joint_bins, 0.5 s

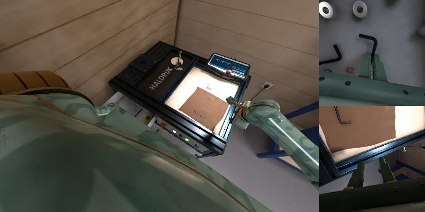R joints 50 35 -69 106 65 -99 6, 479 -149 1022, 43 0 -91, 91 -2 42, 33. L joints -31 49 -15 103 52 -66 -79, 151 395 798, 0 0 -100, -86 52 0, 6. Torso joints 498. Base. Head 34 60. Camera 79 38 1519, 41 28 -87, 57 -82 0

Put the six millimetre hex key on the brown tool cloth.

128 128 128 128 128 128 128 76 97 158 155 181 147 105 162 0 128 128 128 128 128 128
